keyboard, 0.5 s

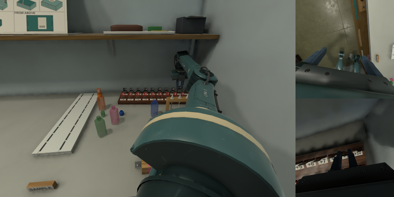R 211 338 768, 11 96 26, 99 -12 1, 19. L -518 160 -53, 0 100 0, 39 0 92, 110. Base. Head -67 29. Camera 407, 0 49 87, 100 0 0

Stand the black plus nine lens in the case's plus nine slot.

R> f11 x3
